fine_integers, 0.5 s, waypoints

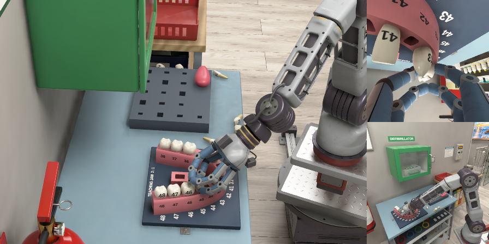R 895 -256 87, 56 -54 -63, 67 74 -4, 17, tips 18 -16 146, 18 17 146, -18 6 143, -18 -5 142. Base. Camera 1925 143 1100, -73 -32 -60, -41 91 3
89495,-25646,8675,8065,21449,-4322,1728,1755,-1607,14606,1842,1721,14613,-1842,598,14268,-1842,-460,14226,0,0,0

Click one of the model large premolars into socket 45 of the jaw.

89598,-25650,7903,8077,21534,-4327,186,1822,231,13769,1842,-1022,13360,-1842,-1345,13136,-1842,1427,13084,-3,-4,-5
